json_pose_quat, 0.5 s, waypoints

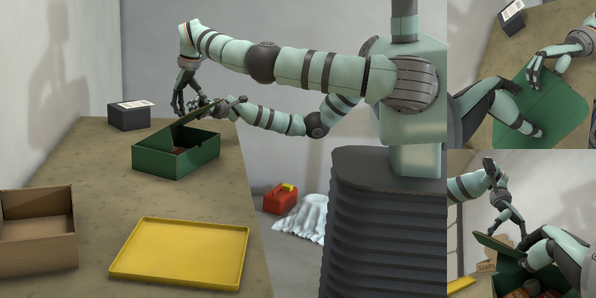R 579 -84 141, -1 98 -20, 82 12 56, 2, tips 0 34 101, 17 45 103, 5 53 105. L 587 -40 169, -44 16 -88, -83 31 47, 78, tips 13 6 104, 18 -85 105, 3 -85 105. Base. Camera 307 1300 537, 13 -93 -34, -99 -15 4
{"right": {"position": [0.579, -0.084, 0.141], "rotation": [0.295, -0.353, -0.689, -0.560], "gripper": 0.002, "thumb": [0.000, 0.034, 0.101], "index": [0.017, 0.045, 0.103], "middle": [0.005, 0.053, 0.105]}, "left": {"position": [0.587, -0.040, 0.169], "rotation": [0.139, 0.552, -0.797, -0.199], "gripper": 0.078, "thumb": [0.013, 0.006, 0.104], "index": [0.018, -0.085, 0.105], "middle": [0.003, -0.085, 0.105]}, "base": [0.000, 0.000, 0.000]}

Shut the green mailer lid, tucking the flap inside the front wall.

{"right": {"position": [0.579, -0.083, 0.141], "rotation": [0.294, -0.353, -0.693, -0.555], "gripper": 0.000, "thumb": [0.015, 0.063, 0.085], "index": [0.016, 0.028, 0.095], "middle": [0.004, 0.042, 0.100]}, "left": {"position": [0.577, -0.034, 0.152], "rotation": [0.099, 0.561, -0.809, -0.146], "gripper": 0.079, "index": [0.018, -0.084, 0.105]}}
